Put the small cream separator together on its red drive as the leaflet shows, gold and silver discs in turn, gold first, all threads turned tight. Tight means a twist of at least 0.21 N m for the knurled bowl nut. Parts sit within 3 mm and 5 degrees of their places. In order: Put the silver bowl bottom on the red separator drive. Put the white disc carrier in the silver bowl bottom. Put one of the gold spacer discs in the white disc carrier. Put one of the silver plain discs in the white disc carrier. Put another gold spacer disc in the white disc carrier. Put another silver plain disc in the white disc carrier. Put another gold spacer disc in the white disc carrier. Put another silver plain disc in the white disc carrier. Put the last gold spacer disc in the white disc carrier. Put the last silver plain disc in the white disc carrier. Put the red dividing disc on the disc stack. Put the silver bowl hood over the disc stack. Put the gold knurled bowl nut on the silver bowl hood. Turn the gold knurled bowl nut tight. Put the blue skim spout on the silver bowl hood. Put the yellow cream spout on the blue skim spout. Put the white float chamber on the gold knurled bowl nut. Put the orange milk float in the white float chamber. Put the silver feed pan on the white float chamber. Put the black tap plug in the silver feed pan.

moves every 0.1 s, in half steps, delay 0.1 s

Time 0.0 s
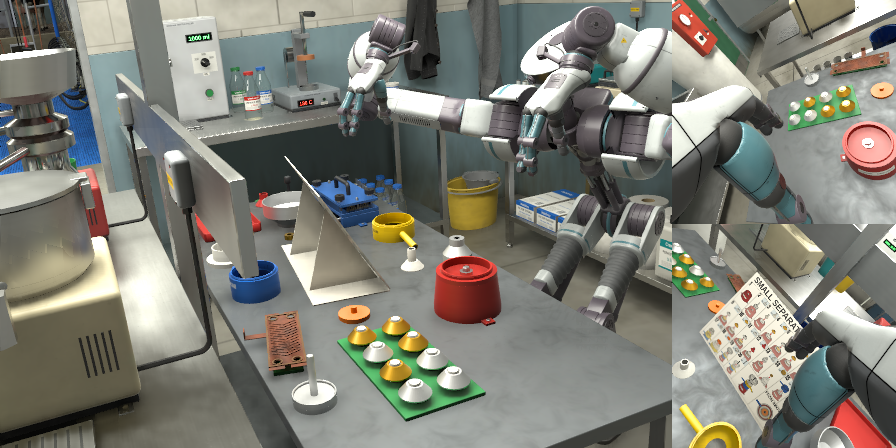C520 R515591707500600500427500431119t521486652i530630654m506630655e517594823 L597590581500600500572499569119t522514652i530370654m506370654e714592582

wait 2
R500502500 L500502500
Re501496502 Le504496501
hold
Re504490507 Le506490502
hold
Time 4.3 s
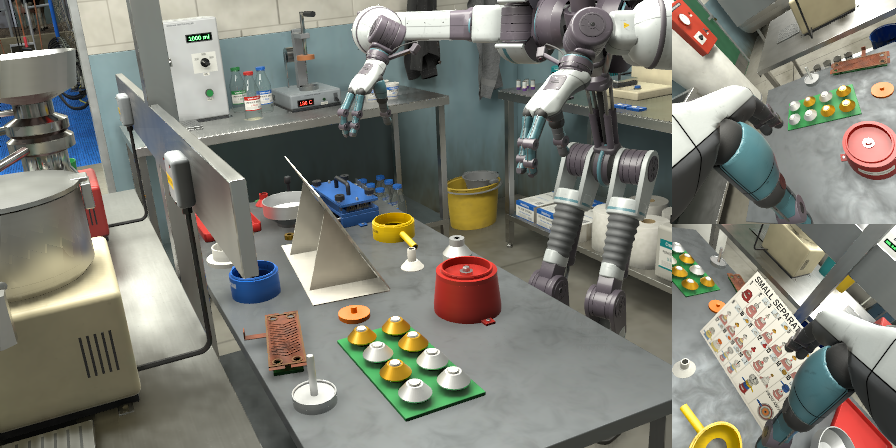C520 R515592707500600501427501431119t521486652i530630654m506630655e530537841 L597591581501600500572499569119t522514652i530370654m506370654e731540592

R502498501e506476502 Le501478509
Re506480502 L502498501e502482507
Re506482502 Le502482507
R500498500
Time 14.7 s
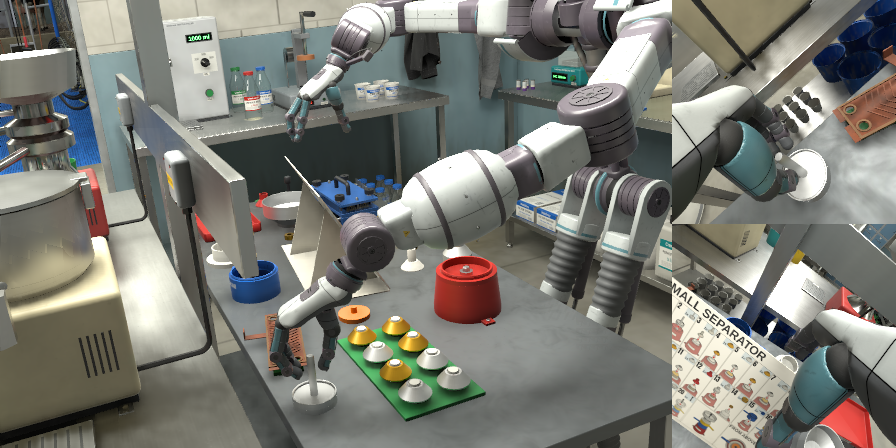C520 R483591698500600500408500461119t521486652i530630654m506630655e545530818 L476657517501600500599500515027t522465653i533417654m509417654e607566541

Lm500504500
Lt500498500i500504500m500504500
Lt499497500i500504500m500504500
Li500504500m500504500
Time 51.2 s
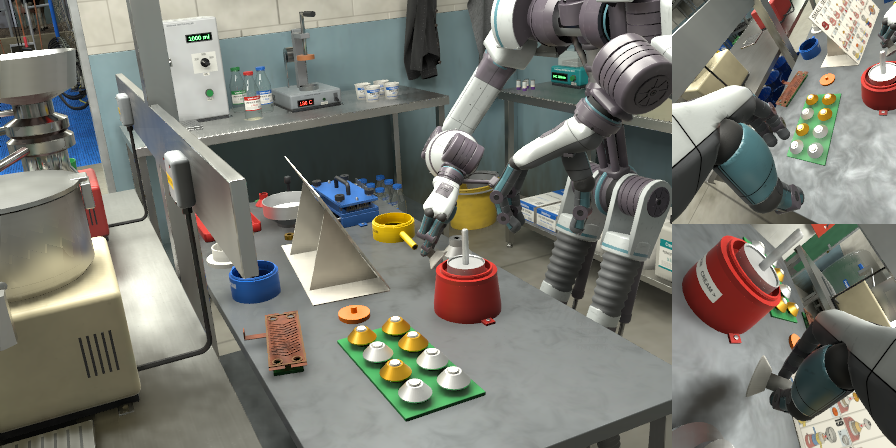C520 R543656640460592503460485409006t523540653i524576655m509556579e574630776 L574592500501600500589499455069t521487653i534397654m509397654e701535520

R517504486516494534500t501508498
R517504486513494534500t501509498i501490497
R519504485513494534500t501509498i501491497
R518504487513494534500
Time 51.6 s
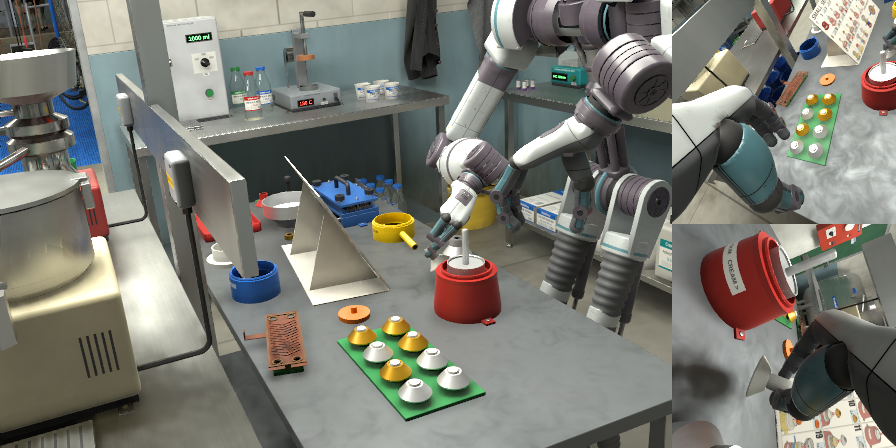C520 R546657638439578509469486406006t523539654i524576655m509556579e577634771 L574592500501600500589499455069t521487653i534397654m509397654e701535520

R517504486513494534500e503512477
R516506488516494534500e501508478
R516506488516494534500
R517504486513492534500
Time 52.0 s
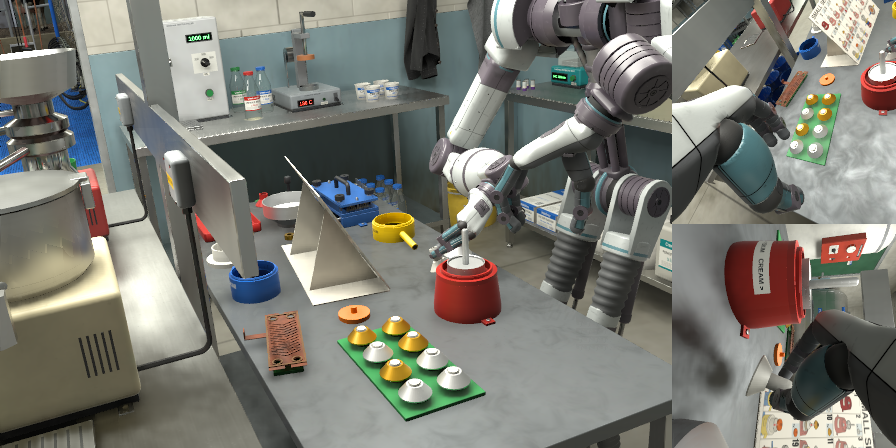C520 R548657635421559513476490403006t523539654i524576655m509556579e579637766 L574592500501600500589499455069t521487653i534397654m509397654e701535520

R516508488513492534500
R516508488515494535500
R514506487514494533500
R514506487514494533500
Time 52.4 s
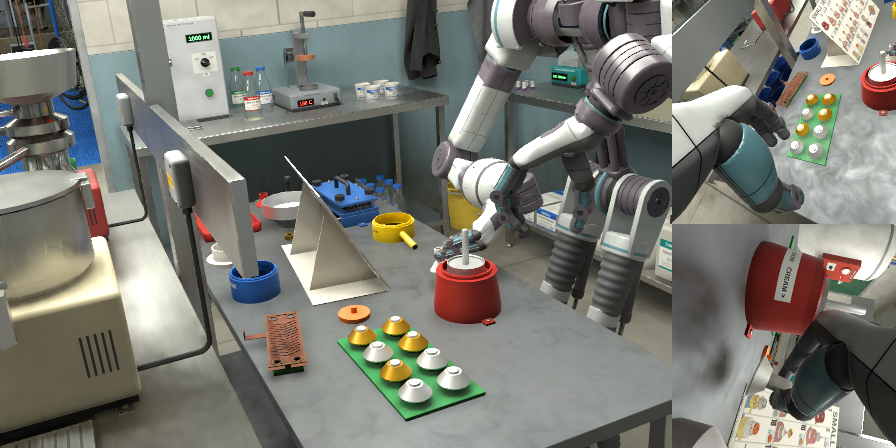C520 R551657633408536514483495402006t523539654i524576655m509556579e580638762 L574592500501600500589499455069t521487653i534397654m509397654e701535520

R511506492512494527500
R510506494509496521500e493500492
R505502496505498512500
R501500498502498505500
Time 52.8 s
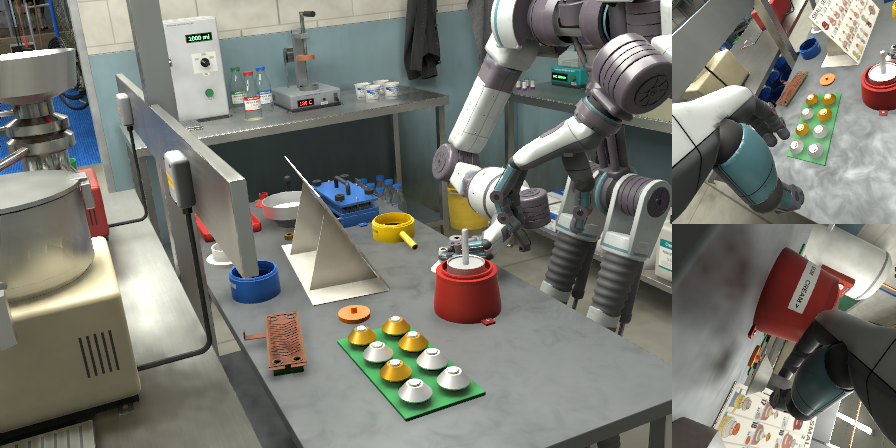C520 R553657631402518512487499401006t523539654i524576655m509556579e580639759 L574592500501600500589499455069t521487653i534397654m509397654e701535520

hold
R500500500
hold
R500508500501500498500
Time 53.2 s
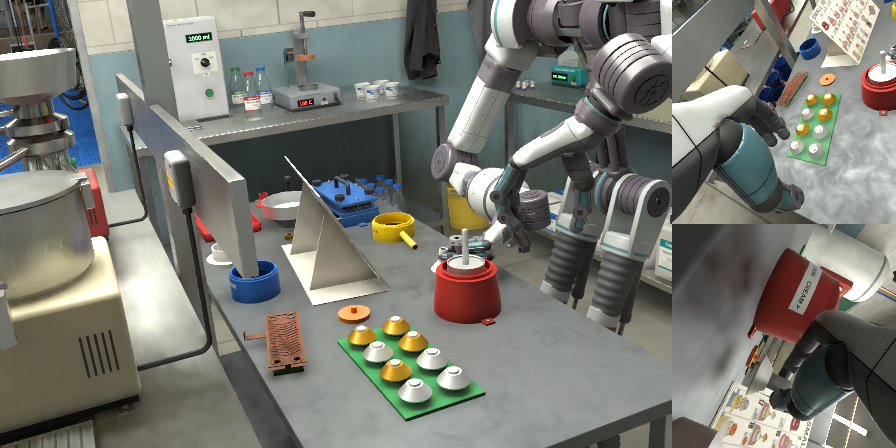C520 R553657631402516512488500401006t523539654i524576655m509556579e580639759 L574592500501600500589499455069t521487653i534397654m509397654e701535520

R497522501505500496500
R499530502505500496500
R500528500502500496500
R500524500
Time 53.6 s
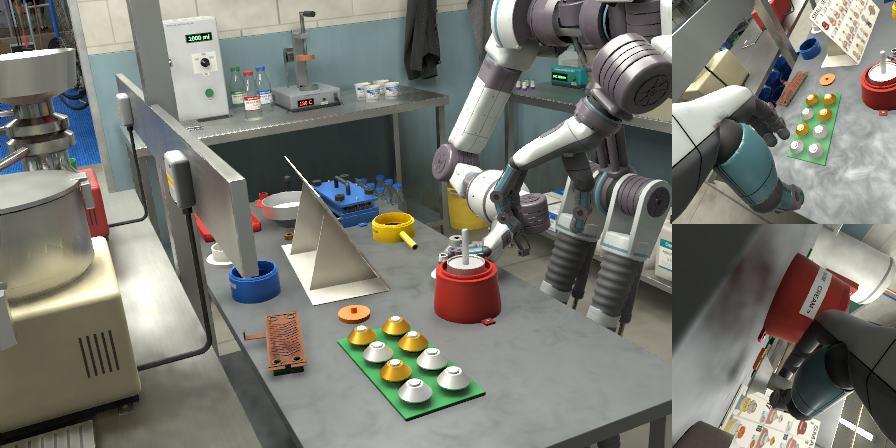C520 R553662631402518512488502401006t523539654i524576655m509556579e580639759 L574592500501600500589499455069t521487653i534397654m509397654e701535520

R498520499501500498500
R500518500
R500516500
R500514500
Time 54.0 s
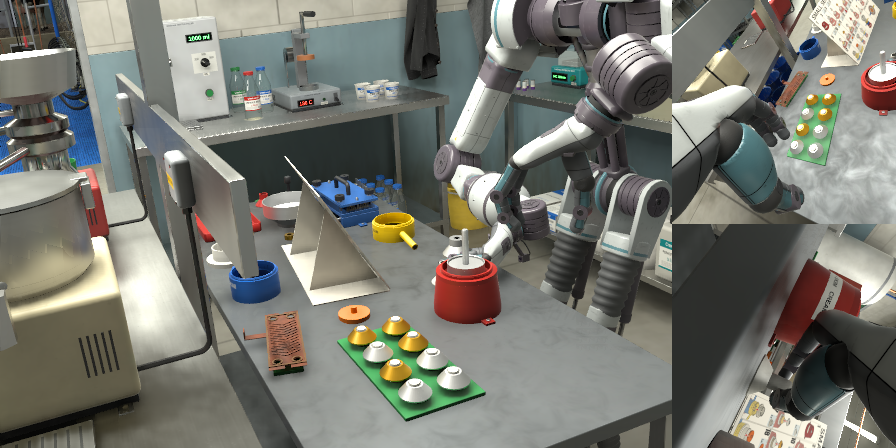C520 R553666631403519513488503401006t523539654i524576655m509556579e581640759 L574592500501600500589499455069t521487653i534397654m509397654e701535520

hold
R502504501i501490498
Rt503511497i502489497
Rt503513496i502487496
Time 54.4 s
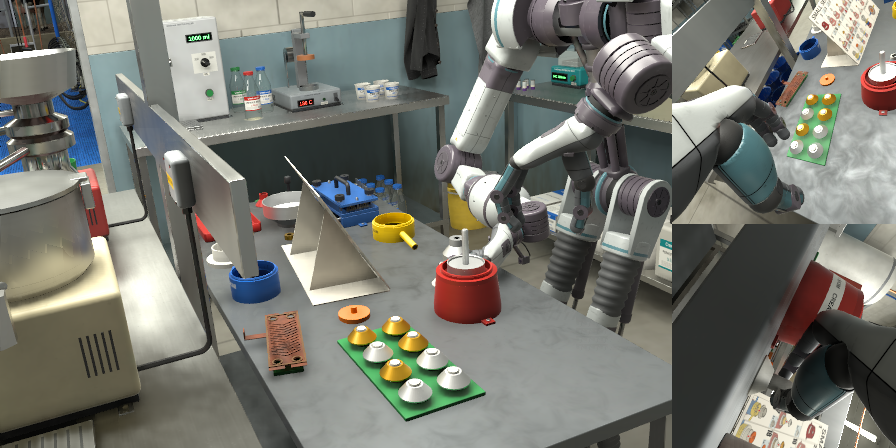C520 R553667631403519512488502401006t522539654i523576655m509556578e582640759 L574592500501600500589499455069t521487653i534397654m509397654e701535520

Rt501507498i501493498
Rt500499500i500501500
hold
Rt500499500i500501500
Ri500501500
Rt501499500
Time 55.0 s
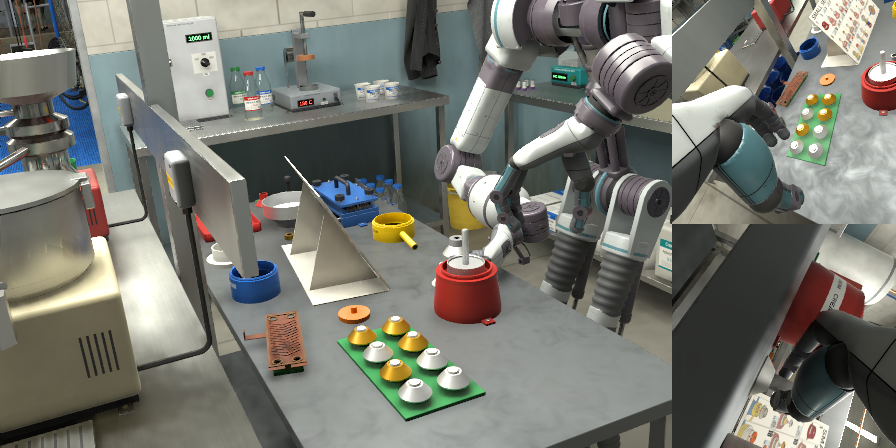C520 R553667631403519512488503401009t522538653i523579656m509556579e582640759 L574592500501600500589499455069t521487653i534397654m509397654e701535520

Rt500495500i499505500m500500501
Rt500492500i499507499m500500502
Rt500490500i499509499m500499509
Rt500492500i499508500m500499506
Rm500500508
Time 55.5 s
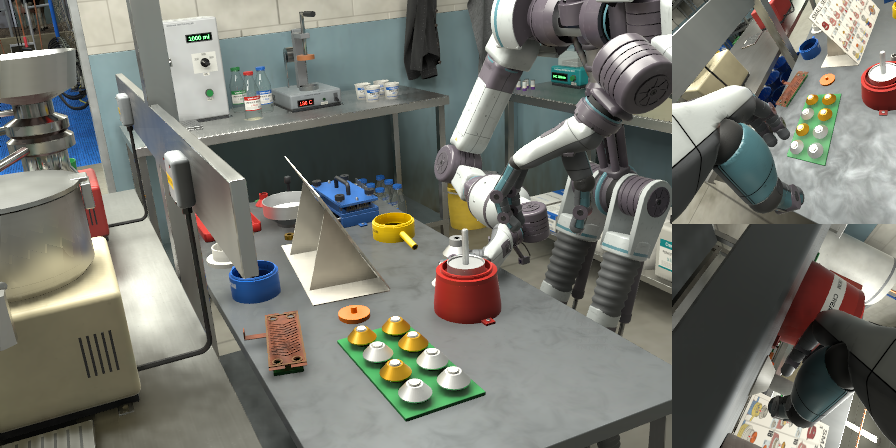C520 R553667631403519512488503401022t522529654i522587655m509555584e582640759 L574592500501600500589499455069t521487653i534397654m509397654e701535520

Ri500502500m500500503
Rm500500503
Rm500500503
hold
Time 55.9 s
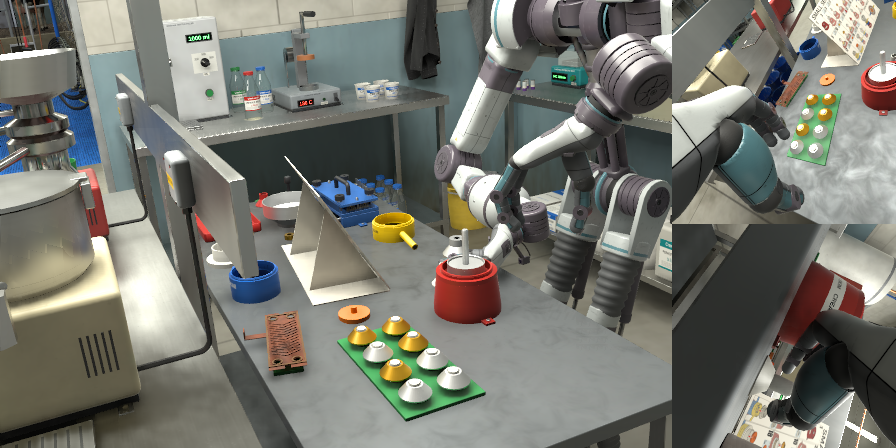C520 R553667631403519512488503401026t522526653i522590655m509554589e582640759 L574592500501600500589499455069t521487653i534397654m509397654e701535520

Rm500500503
hold
hold
R514498499e501502494
R528494495e507506490
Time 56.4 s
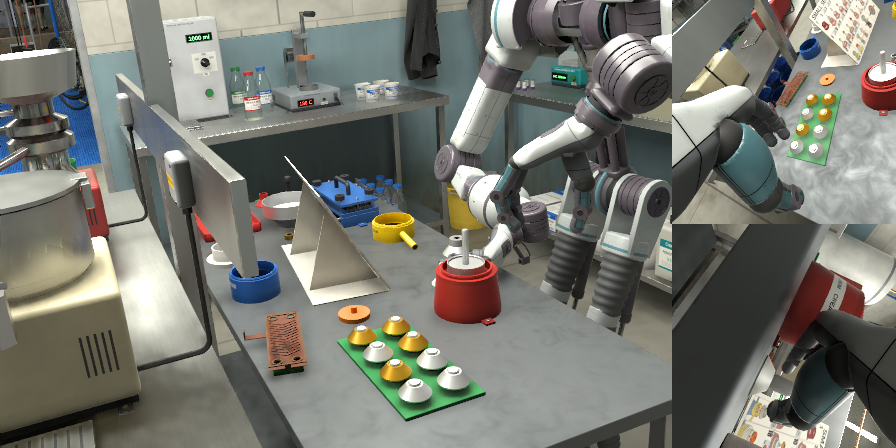C520 R553667631403519512488503401027t522526653i522590655m509554592e582640759 L574592500501600500589499455069t521487653i534397654m509397654e701535520

R537492495e515510490
R536488497e516510491
R529474497e510506494
R517456498e504502493
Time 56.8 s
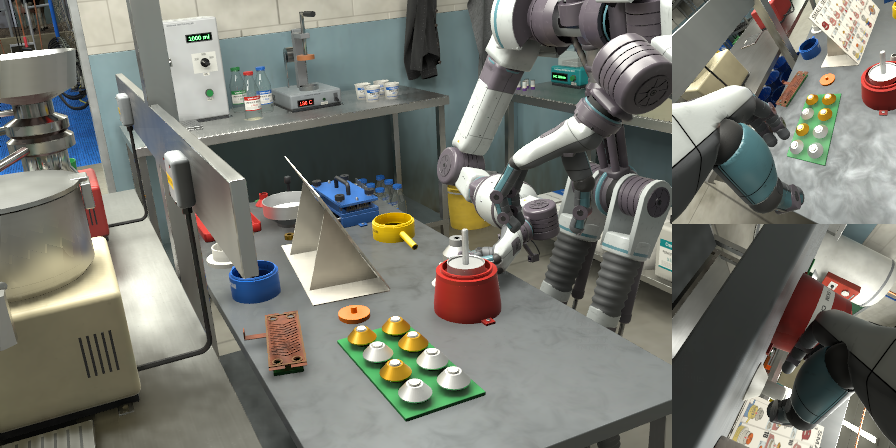C520 R560666630403519512488503401027t522526653i522590655m509554592e584642758 L574592500501600500589499455069t521487653i534397654m509397654e701535520

R507446499e498500495
R504446500e496500495
R503452499e497500494
R503464499e497500494
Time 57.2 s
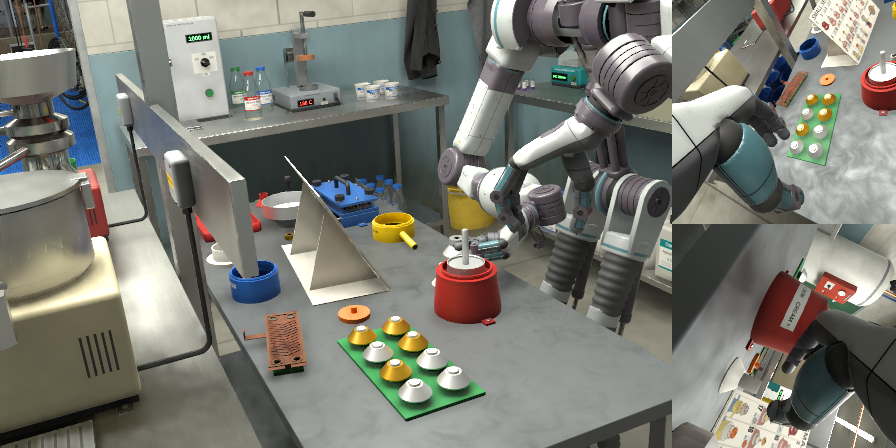C520 R562655630403520512488503401027t522526653i522590655m509554592e584642757 L574592500501600500589499455069t521487653i534397654m509397654e701535520

R503480499e498500495
hold
hold
hold
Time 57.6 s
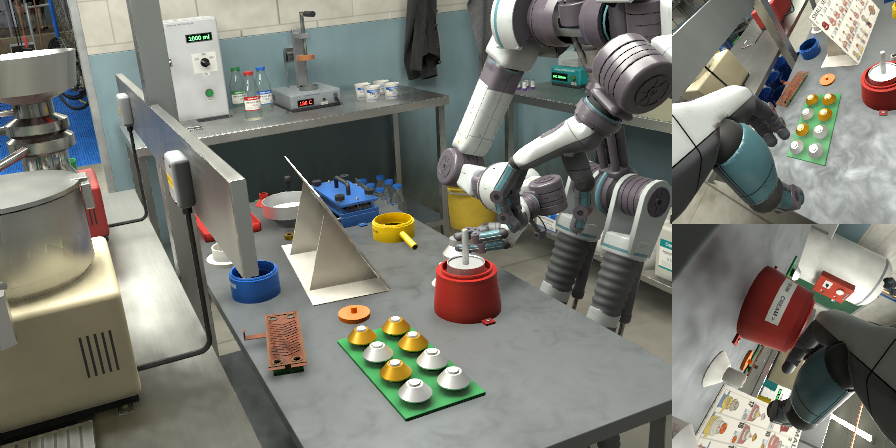C520 R563650630403519512488503401027t522526653i522590655m509554592e584642756 L574592500501600500589499455069t521487653i534397654m509397654e701535520

R486488513499500493500 L497506523t500494500i500504500m500503500
R470474529498500483500 L491512550t500491500i500507500m500507500
R452460547496500473500 L485518578500504500500t500488500i500510500m500510500
R441454559496500466500e456460560 L481524597t500496500i500510500m500511500
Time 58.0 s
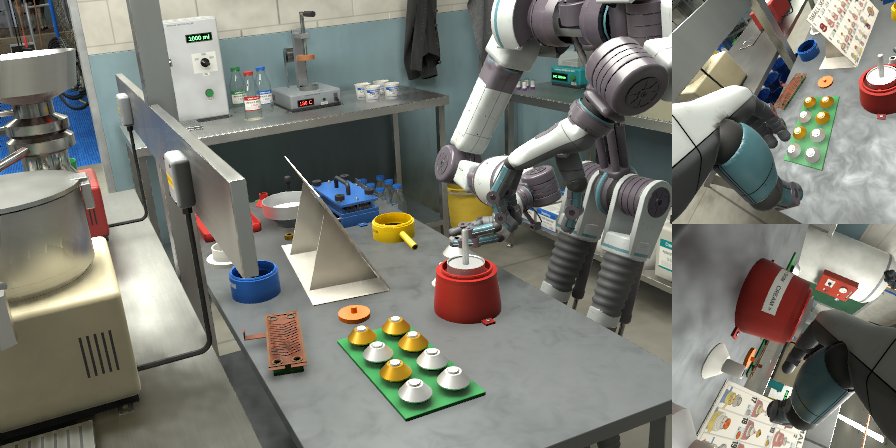C520 R559647633405527512488503401027t522526653i522590655m509554592e582640759 L573594506501600500589499454058t521480653i534403654m509401654e701535520

R434448562495502463500e447450564 L481528606502504501500t500497500i500505500m500505500
R434448562493502462500e444444565 L481528606502504501500t500498500i500503500m500504500
R434448562493502462500 L481528606502504501500
R434450562496500461500 L481528606502504501500t500501500i500500501m500501500
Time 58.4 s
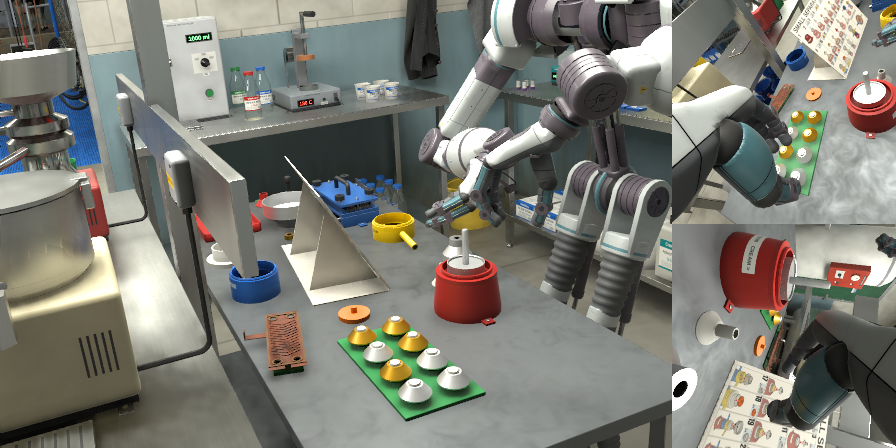C520 R546638646415552511488502401027t522526653i522590655m509554592e572630772 L569600528501600500588499452045t521476653i534410654m509410654e701536520

R432446563496500461500 L479524605502504501500t500495500i500503500m500503500e478500495
R432448563496500461500 L481526606500504500500t500498500i500501500m500501500
R433450564495502463500 L481526606500504500500t500494499i500503499m500503499
R433452564496502461500 L481528606502504501500t500501500i500499500m500499500
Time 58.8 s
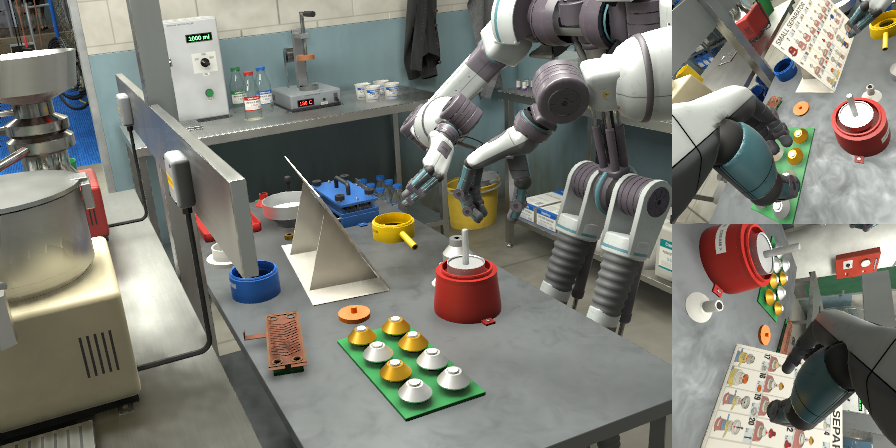C520 R533628659432573509489502401027t522526653i522590655m509554592e560614788 L565605550501600499586499449040t521473653i534412655m509412654e697536519

R432452563494502460500 L481526606502504501500t500501500
R430450562494500460500 L481526606502506501500
R429452564494500460500 L481528606e442512494
R429452564496500461500 L479528605499504502500
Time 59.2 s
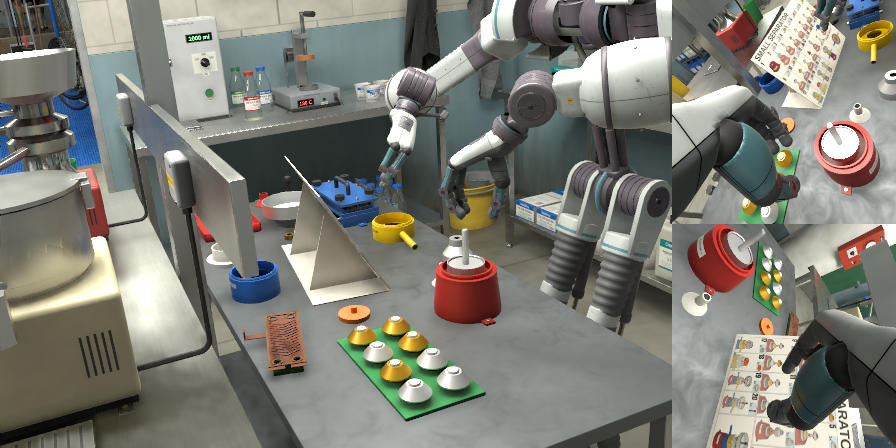C520 R520618673455589506489501401027t522526653i522590655m509554592e554594804 L561611573501600500585499447041t521473653i534411655m509411654e687540517

R429454564496502461500 L479526605499504502500
R429456564494502460500 L481528606502504501500
R430456562494502460500 L481526606502504501500
R435458556494500465500 L481526606502504501500e415526506
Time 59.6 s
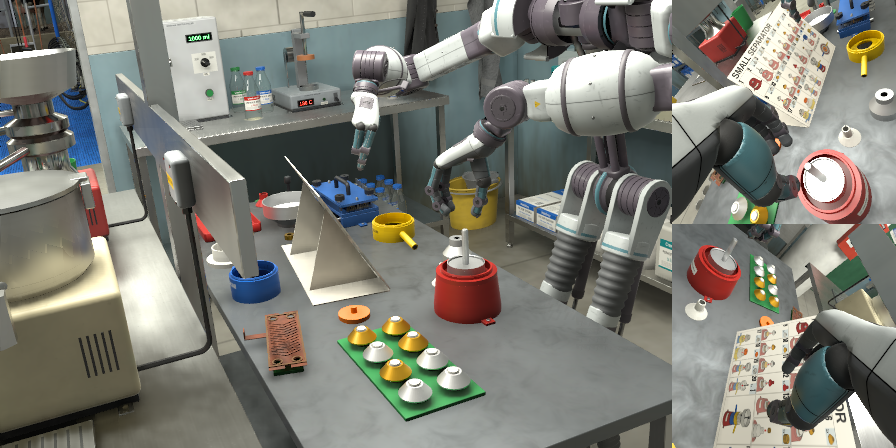C520 R506608686481598503488501401027t522526653i522590655m509554592e553576814 L556617595500600500583500445041t521473653i534411655m509411654e672544517

R449468543496500473500 L482528604500506500500e411526509
R464478533497500480500 L481532601500506500500e410534515
R482488516500500488500 L484544592e419544520
L487556579501502503500e431550522
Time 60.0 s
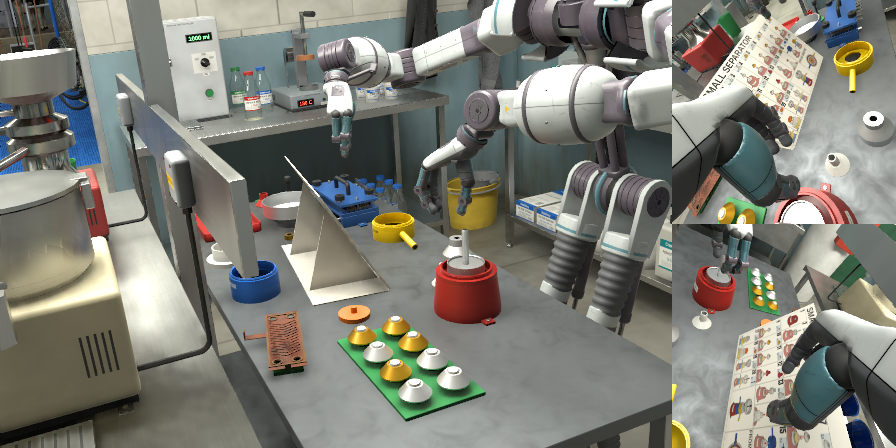C520 R497602694499600500488500401027t522526653i522590655m509554592e552571816 L552623617501600500581499442041t521473653i534411655m509411654e653550519

L490568561
R502500501 L492572544
L496564528
L499550515
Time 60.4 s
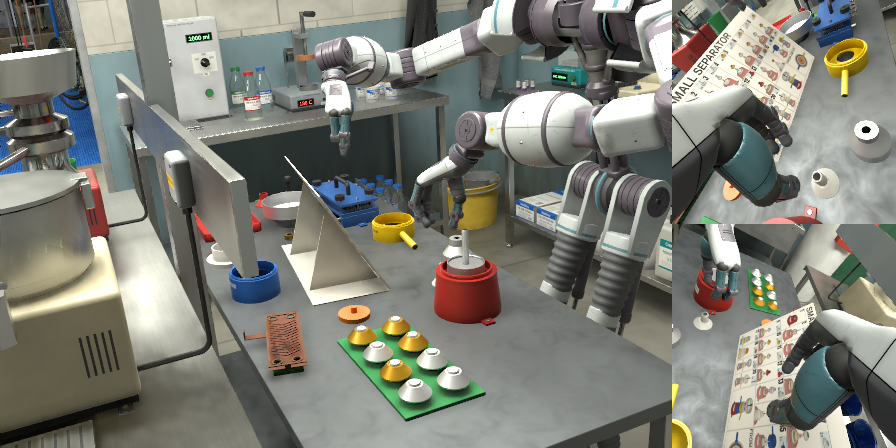C520 R497601695500600500488500401027t522526653i522590655m509554592e551571816 L550637629500600500581500441041t521473653i534411655m509411654e641561524

L499526506
L499510502
hold
hold
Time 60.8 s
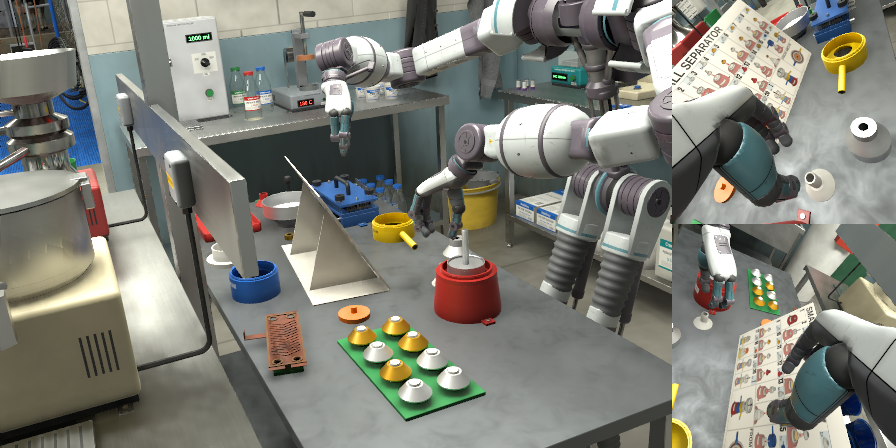C520 R497601695500600500488500401027t522526653i522590655m509554592e551571816 L550642630500600500581500441041t521473653i534411655m509411654e640566525

L503524499
L504548500499502497500e497516505
L504570500e495526509
L502572501e496532511
